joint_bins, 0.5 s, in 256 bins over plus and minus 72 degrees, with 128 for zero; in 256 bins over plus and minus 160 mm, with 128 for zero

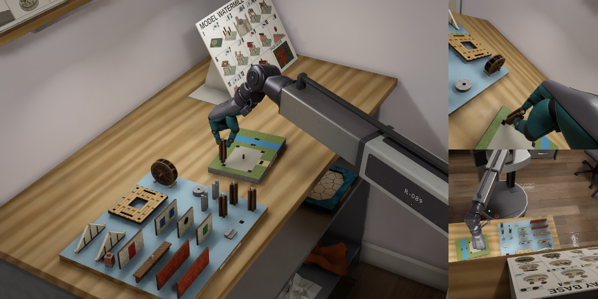R joints 39 94 240 19 -64 -32, 718 -445 942, -2 3 -100, 99 -16 -3, 0, tips 16 35 122, 16 60 122, 7 33 70, -8 29 64, -17 31 56. Torso joints 592. Base. Camera 336 1049 1954, 20 -80 -56, -97 -24 -2

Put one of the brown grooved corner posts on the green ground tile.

128 127 125 129 128 126 0 128 128 128 128 128 128 128 128 128 128 128 128 128 128 128 128 128 128 128
